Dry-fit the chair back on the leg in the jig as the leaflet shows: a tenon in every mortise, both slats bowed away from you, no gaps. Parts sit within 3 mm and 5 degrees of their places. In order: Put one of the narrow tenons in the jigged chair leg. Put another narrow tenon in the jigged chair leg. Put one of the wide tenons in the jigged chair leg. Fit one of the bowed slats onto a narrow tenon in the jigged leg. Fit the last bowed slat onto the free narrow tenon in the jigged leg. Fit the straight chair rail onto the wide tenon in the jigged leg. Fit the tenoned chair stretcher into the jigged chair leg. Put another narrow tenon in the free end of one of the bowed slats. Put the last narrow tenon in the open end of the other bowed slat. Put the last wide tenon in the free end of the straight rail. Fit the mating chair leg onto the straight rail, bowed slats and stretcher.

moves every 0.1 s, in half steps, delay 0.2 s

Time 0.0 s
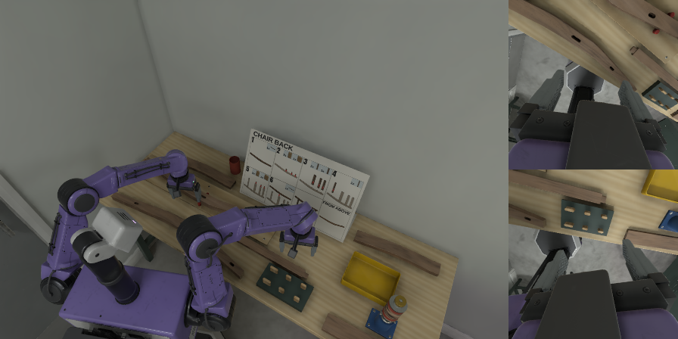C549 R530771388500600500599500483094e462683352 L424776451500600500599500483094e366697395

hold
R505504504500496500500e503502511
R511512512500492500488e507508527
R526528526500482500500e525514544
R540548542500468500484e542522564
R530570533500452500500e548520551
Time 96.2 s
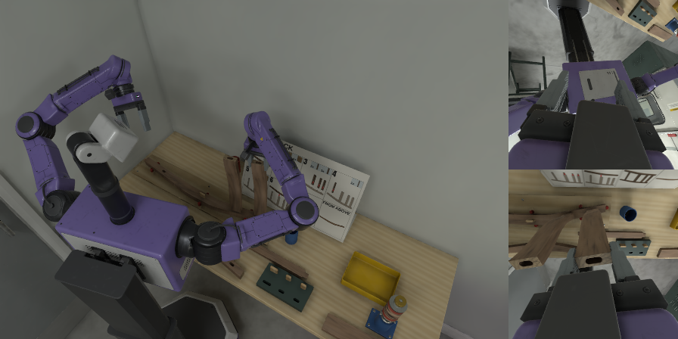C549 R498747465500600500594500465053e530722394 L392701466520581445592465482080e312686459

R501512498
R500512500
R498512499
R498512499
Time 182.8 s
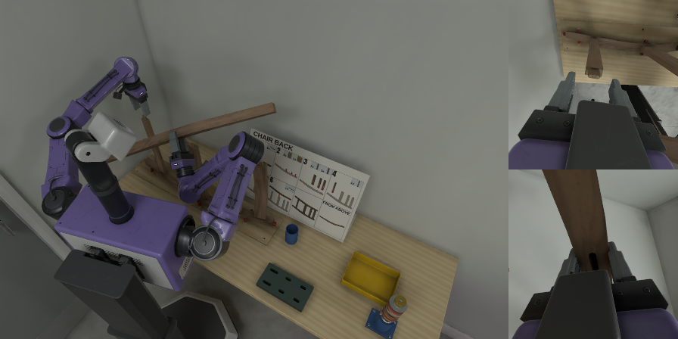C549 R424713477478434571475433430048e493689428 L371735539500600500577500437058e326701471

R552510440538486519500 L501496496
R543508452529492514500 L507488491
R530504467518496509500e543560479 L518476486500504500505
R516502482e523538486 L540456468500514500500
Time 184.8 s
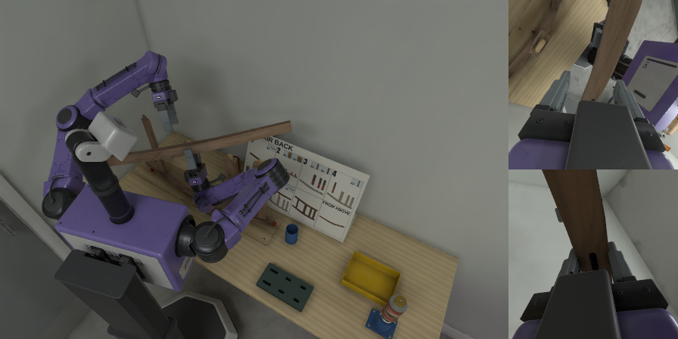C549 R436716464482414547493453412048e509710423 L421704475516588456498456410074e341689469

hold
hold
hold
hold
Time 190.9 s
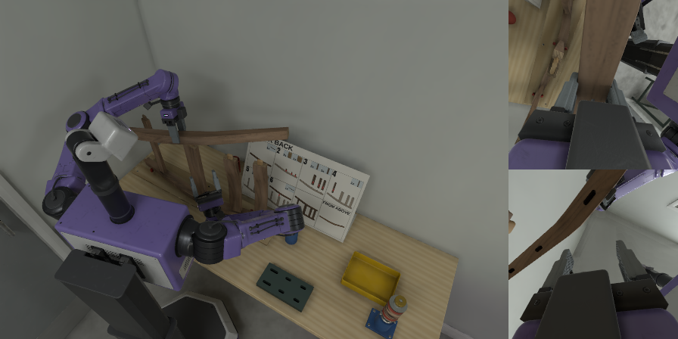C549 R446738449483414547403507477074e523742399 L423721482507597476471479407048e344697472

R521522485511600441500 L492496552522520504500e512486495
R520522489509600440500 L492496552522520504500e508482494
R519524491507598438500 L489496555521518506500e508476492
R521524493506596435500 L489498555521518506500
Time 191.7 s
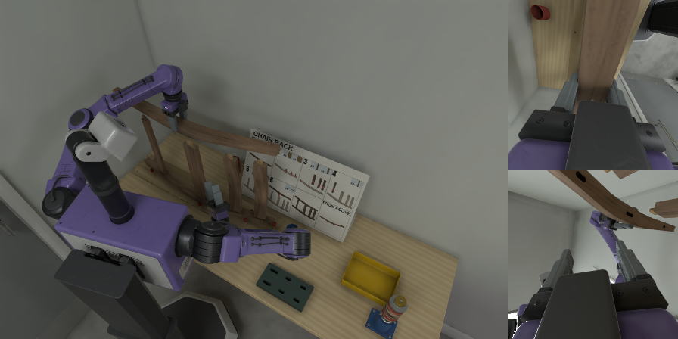C549 R453746445483421558461560570074e527746383 L420722499497600498450497414048e348694471

R521522512501590423500 L499524504
R522522517500588419500 L499520498
R521522521500586419500 L499516498
R520522524499582416500 L499512498
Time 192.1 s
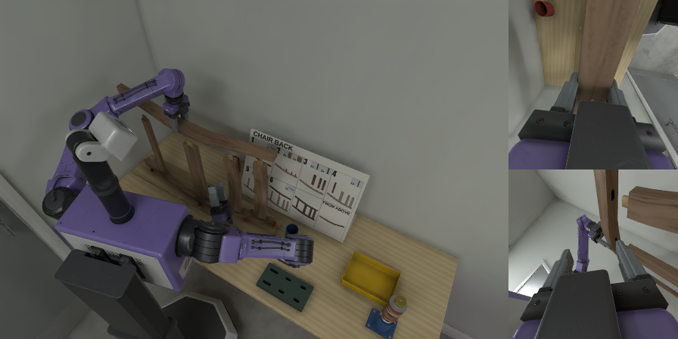C549 R458751448484429568539559571074e529746375 L420727503495600502447499415048e348696471

R520522526499580415500
R519520528498578412500 L501500498
R518520530496574410500
R520520531496570412500e503494482
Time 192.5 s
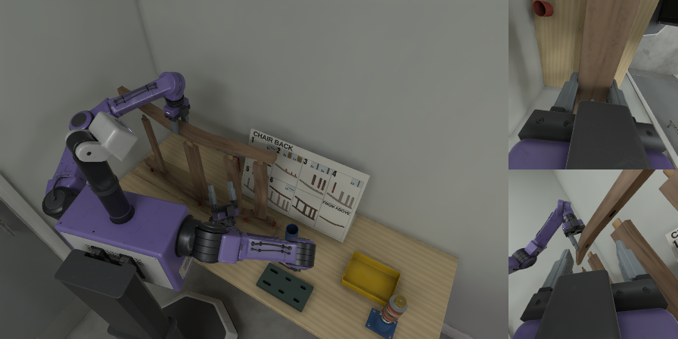C549 R461755453485437576589525538074e530745372 L420730503495600502447499415048e347697472

R520520531497562416500e501498484
R518518526497550429500
R513514520498536448500
R507508510499522466500
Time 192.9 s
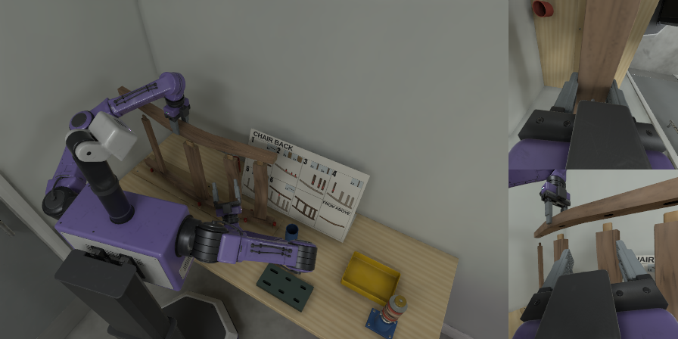C549 R465758458486446583597477501074e530744369 L420730503495600502447499415048e347697472

hold
R502500501500504494500
hold
hold
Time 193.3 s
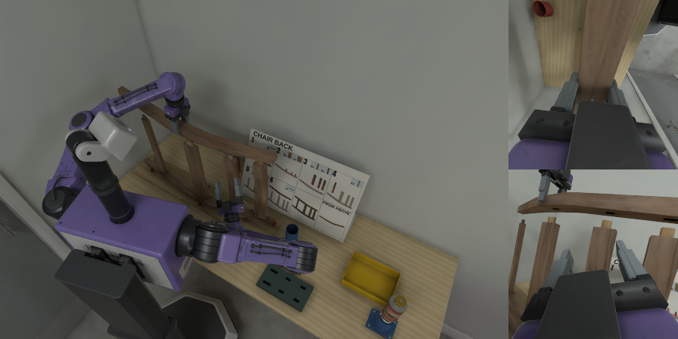C549 R466759460486449585592462492074e530744369 L420730503495600502447499415048e347697472

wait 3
R497498497 L499492498
R497498495 L501490498
hold
hold
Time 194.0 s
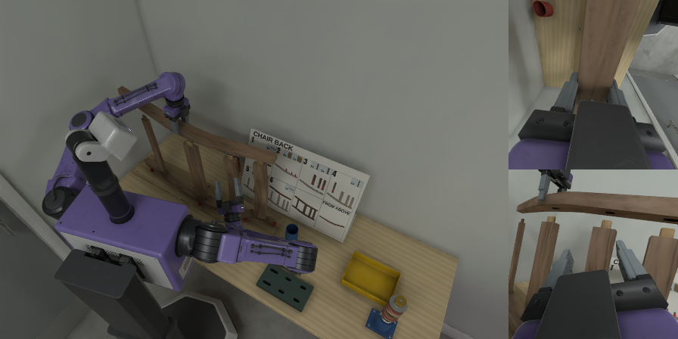C549 R466759460486449585592462492074e530744369 L420730503495600502447499415048e347697472

hold
L500508500502500499500
L500520500504500499500
L500520500
hold
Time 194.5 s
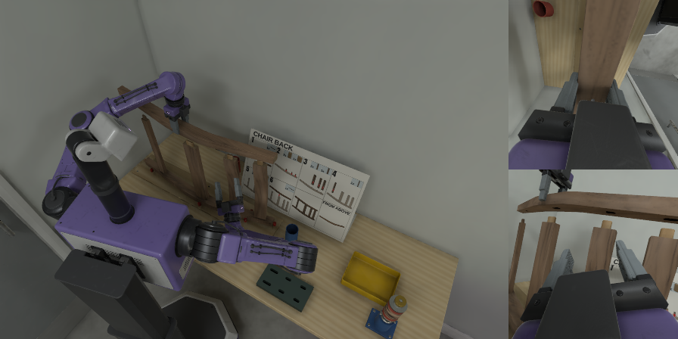C549 R466759459486449585592462492074e530744369 L420730503495600502447499415048e347698472

hold
hold
hold
L499496498
L498498499
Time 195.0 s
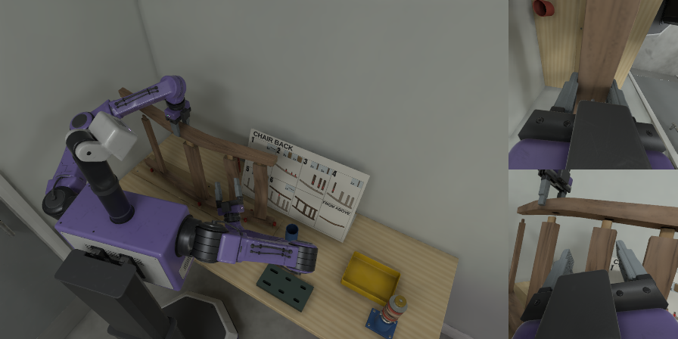C549 R466759459486449585592462492074e530744369 L420733503495600503447500415048e346699472

L498502499
L501502498
L501502498
hold
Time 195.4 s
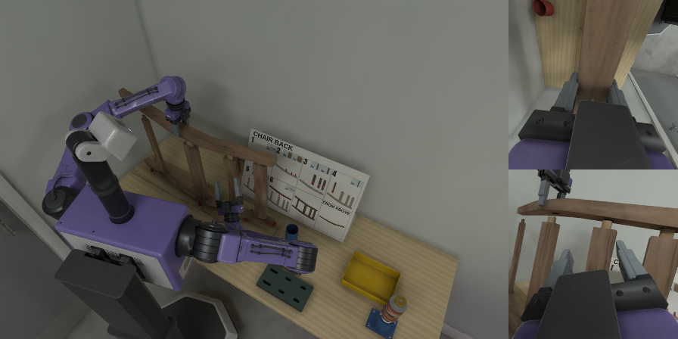C549 R465759459486449585592462492074e530744369 L420734503495600503447500415048e346699472

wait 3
L499494498
L498492493
L497492489
L496494486e491506502
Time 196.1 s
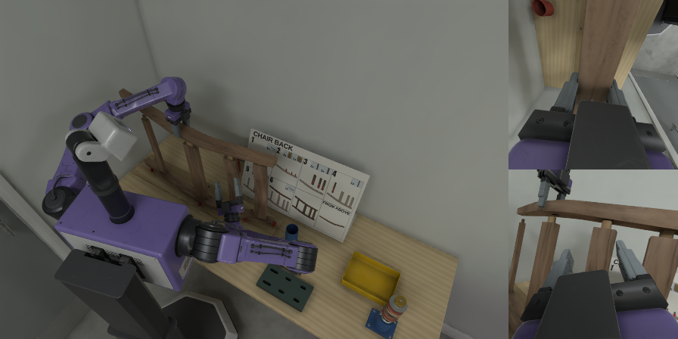C549 R465759459486449585592462492074e530744369 L420734503495600503447500415048e346700473

L496494486e491506502
L497496489e494502500
hold
hold
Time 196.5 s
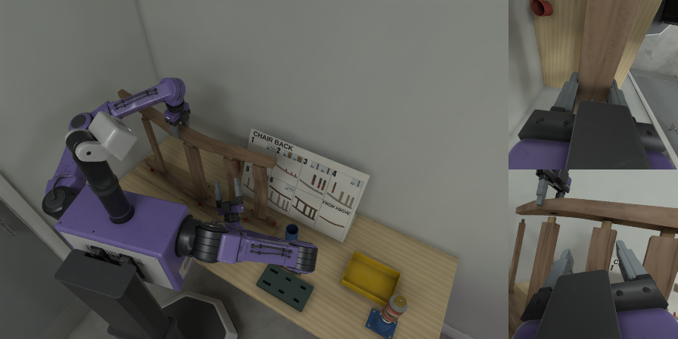C549 R465759459486449585592462492074e530744369 L419734501495600503447501415048e345700473

L501494498
hold
hold
hold
L501496498
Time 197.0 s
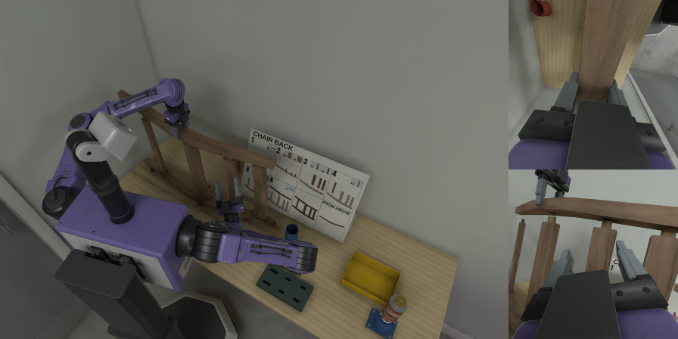C549 R466759459486449585592462492074e530744369 L419734501495600503447500415048e345700473

L501500498
L501502498
L498504499
L498502499
L499502498
